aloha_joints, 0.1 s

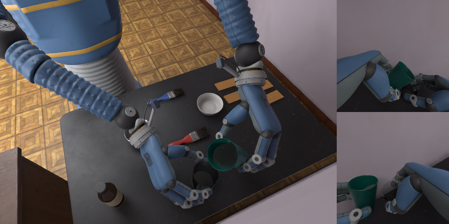R joints 76 -11 58 36 7 24 3, 967 240 74, 41 78 -47, 89 -47 0, 71, tips 27 24 198, 37 121 199, 7 122 200, -22 116 193. L joints 108 13 -8 66 110 -35 -85, 955 342 133, 27 -57 -78, -96 -23 -16, 69, tips 26 -26 198, 37 -121 199, 7 -120 199, -22 -116 193. Torso joints 243. Camera 1093 90 722, -52 19 -83, 39 92 -4
[1.893, 0.220, -0.143, 1.154, 1.913, -0.609, -1.487, 0.45, 0.026, -0.026, 0.198, 0.037, -0.121, 0.199, 0.007, -0.120, 0.199, -0.022, -0.116, 0.193, 1.329, -0.200, 1.012, 0.623, 0.114, 0.414, 0.045, 0.46, 0.027, 0.024, 0.198, 0.037, 0.121, 0.199, 0.007, 0.122, 0.200, -0.022, 0.116, 0.193, 0.243]

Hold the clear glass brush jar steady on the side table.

[1.913, 0.172, -0.171, 1.152, 1.913, -0.543, -1.506, 0.35, 0.028, -0.049, 0.195, 0.037, -0.108, 0.197, 0.007, -0.112, 0.198, -0.022, -0.114, 0.193, 1.330, -0.200, 1.011, 0.626, 0.119, 0.417, 0.043, 0.37, 0.027, 0.046, 0.195, 0.037, 0.109, 0.198, 0.007, 0.114, 0.197, -0.022, 0.115, 0.193, 0.243]
